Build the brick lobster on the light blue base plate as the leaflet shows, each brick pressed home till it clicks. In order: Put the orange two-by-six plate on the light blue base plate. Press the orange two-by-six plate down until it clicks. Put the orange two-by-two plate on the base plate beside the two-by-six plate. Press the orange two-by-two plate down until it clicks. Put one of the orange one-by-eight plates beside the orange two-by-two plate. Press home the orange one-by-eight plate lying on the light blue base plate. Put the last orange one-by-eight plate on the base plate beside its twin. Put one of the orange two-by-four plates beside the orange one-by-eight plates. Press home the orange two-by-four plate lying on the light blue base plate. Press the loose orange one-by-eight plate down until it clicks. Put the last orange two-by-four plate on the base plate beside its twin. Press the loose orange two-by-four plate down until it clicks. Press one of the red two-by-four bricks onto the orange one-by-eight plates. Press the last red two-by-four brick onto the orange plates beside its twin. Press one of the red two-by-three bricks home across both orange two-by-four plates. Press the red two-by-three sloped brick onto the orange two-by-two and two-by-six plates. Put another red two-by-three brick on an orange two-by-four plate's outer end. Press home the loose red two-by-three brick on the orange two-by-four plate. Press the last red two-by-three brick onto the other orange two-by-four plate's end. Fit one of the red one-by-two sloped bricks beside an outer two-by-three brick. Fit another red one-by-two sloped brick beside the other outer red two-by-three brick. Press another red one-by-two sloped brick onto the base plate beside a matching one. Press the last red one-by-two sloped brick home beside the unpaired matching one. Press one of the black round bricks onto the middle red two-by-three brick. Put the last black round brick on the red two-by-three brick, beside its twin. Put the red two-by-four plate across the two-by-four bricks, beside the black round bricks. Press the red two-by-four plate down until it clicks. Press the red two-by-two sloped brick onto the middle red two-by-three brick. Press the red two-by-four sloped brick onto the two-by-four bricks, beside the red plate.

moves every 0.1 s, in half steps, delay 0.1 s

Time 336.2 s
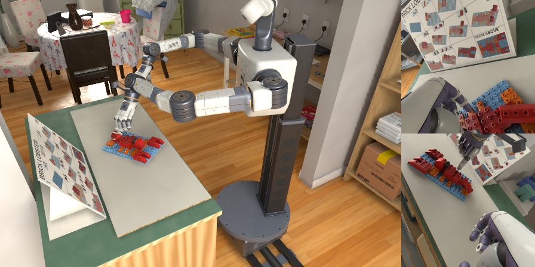C535 R420689609500600500450500414021t517522607i517572608m506544574r490540566l479539560e494643682 L408695530500600500542500591026t515482625i515425626m506456575r490460566l478461560e478645496

Li500488499
Lt500503499
Lt500501499
hold
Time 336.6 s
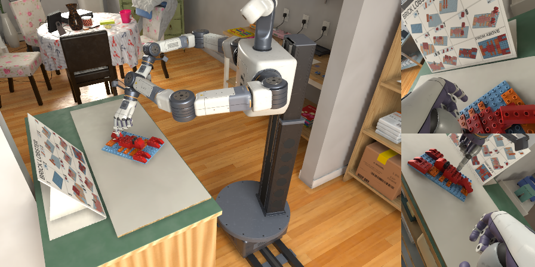C535 R420689609500600500450500414021t517522607i517572608m506544574r490540566l479539560e494643682 L408694530500600500542500591052t515499625i515408625m506456575r490460566l478461560e478644495

B500500492
B500500478
B500500461
B500500448
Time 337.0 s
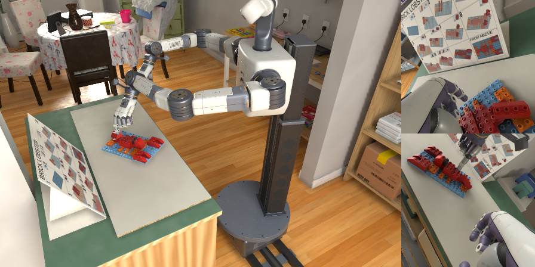C535 R422689615500600500446500416021t517522607i517572608m506544574r490540566l479539560e497643684 L407694537500600500546500589052t515499624i515407625m506456575r490460566l478461560e476644498

B500500438
B500500432
B500500429
B500500430
